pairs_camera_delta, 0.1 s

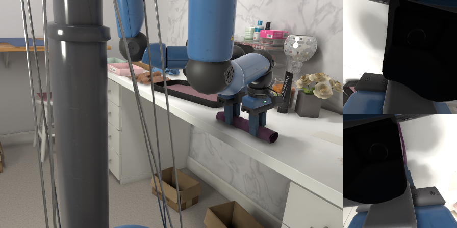R 276 54 986, 7 92 39, 85 -26 46, 19. L 214 20 1077, 6 92 39, -85 25 -46, 20. Base. Camera 1126, 6 -94 -32

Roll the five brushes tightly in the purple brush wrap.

R: position x=+0 y=+5 z=+1 rotation rx=-0.5 ry=-0.3 rz=+0.8 grip=+15 | L: position x=+0 y=+3 z=+1 rotation rx=-0.4 ry=-0.2 rz=+0.6 grip=+3 | base forward=+0 left=+0 turn_left=+0.0
